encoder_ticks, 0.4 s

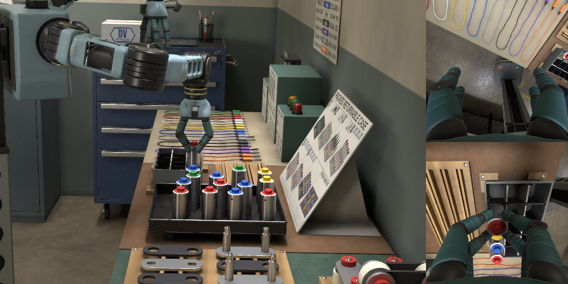R joints 77 72 -86 121 -98 85 74, 401 -281 113, 0 0 -100, -90 43 0, 10, tips 19 -12 130, 19 14 130, -19 15 131, -19 -14 130. L joints 124 41 -104 96 -64 97 -37, 465 173 337, 0 0 -100, 0 -100 0, 112, tips 19 66 131, 19 -66 131, -19 -66 131, -19 66 131. Torso joints 701. Base. Camera -364 -1911 603, 43 86 -26, 90 -44 3
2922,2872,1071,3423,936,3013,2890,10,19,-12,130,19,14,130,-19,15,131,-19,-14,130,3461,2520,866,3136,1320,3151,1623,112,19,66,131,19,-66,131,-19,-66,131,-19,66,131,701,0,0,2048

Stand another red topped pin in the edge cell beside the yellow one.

2884,2863,1050,3410,894,2968,2893,0,18,-2,126,19,-2,123,-19,-3,123,-19,2,123,3462,2521,866,3138,1320,3151,1624,112,19,66,131,19,-66,131,-19,-66,131,-19,66,131,702,0,0,2048
